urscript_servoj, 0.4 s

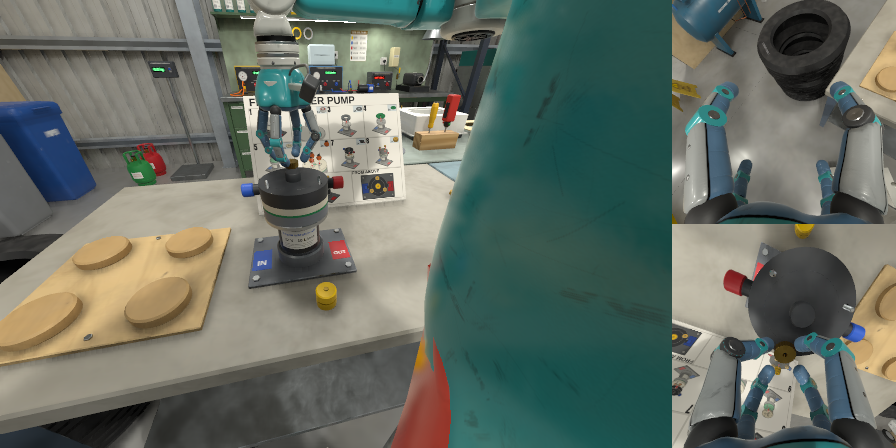R joints 47 76 -45 114 -96 91 -154, 401 -368 197, 0 -1 -100, 93 36 0, 35, tips 0 -24 123, 24 0 123, 0 24 123, -24 0 123. L joints 79 87 -82 140 -136 68 25, 450 313 284, 71 5 -71, 37 -88 30, 122, tips 0 68 123, 68 0 123, 0 -67 124, -68 0 123. Torso joints 533. Base. Head -58 35. Camera 122 -75 324, 43 -70 -57, -85 -53 0
servoj([0.8209, 1.3223, -0.7929, 1.9975, -1.6691, 1.5949, -2.6877]) # right
rq_move(185) # right
set_thumb([0.000, -0.024, 0.123]) # right
set_index([0.024, 0.000, 0.123]) # right
set_middle([0.000, 0.024, 0.123]) # right
set_ring([-0.024, 0.000, 0.123]) # right
servoj([1.3816, 1.5154, -1.4321, 2.4517, -2.3682, 1.1943, 0.4379]) # left
rq_move(8) # left
set_thumb([0.000, 0.068, 0.123]) # left
set_index([0.068, 0.000, 0.123]) # left
set_middle([0.000, -0.067, 0.124]) # left
set_ring([-0.068, 0.000, 0.123]) # left
set_torso([0.533])
set_base([0.000, 0.000, 0.0000])
set_head([-1.0130, 0.6093])

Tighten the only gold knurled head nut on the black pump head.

servoj([0.8087, 1.3161, -0.8098, 1.9895, -1.6825, 1.5708, -2.9478]) # right
rq_move(217) # right
set_thumb([0.000, -0.016, 0.123]) # right
set_index([0.017, 0.000, 0.123]) # right
set_middle([0.000, 0.016, 0.123]) # right
set_ring([-0.016, 0.000, 0.123]) # right
servoj([1.3815, 1.5149, -1.4322, 2.4508, -2.3681, 1.1940, 0.4375]) # left
rq_move(7) # left
set_thumb([0.000, 0.068, 0.124]) # left
set_ring([-0.067, 0.000, 0.124]) # left
set_base([0.000, 0.000, 0.0001])
set_head([-1.0106, 0.6099])
